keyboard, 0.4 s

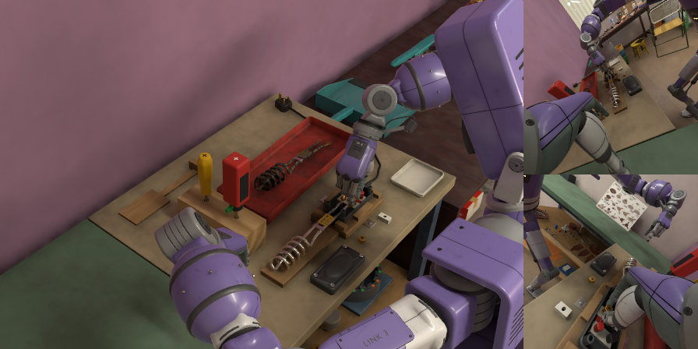R 229 1023 1150, 0 100 0, -54 0 -84, 2, tips 16 35 124, 16 60 126, 6 44 65, -10 42 57. L -36 942 830, -1 100 1, -49 0 -87, 66, tips 15 8 124, 16 -102 125, 6 -43 74, -10 -40 66. Base. Camera 1926, 1 64 77, 100 -2 0

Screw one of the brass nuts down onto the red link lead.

R> s1 e31 x2 thumb 0 1 0 middle 0 1 -1 ring 0 1 -2 L> x1
